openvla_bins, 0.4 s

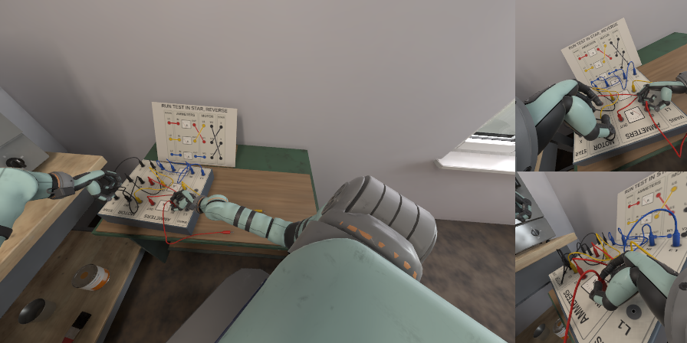R -332 127 653, -89 45 6, -33 -73 60, 0, tips 16 30 89, 16 46 90, 5 37 54. L -427 62 526, 33 61 72, 4 75 -66, 11, tips 14 -22 90, 14 -57 92, 6 -36 62. Base. Head -46 46. Camera 698, 5 -66 -75

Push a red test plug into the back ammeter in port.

128 129 129 128 128 128 41 128 124 128 127 134 129 128 128 132 128 128 128 128 128 128 36 128 128 128 128 128 128 128 128 128 128 128 128 128 128
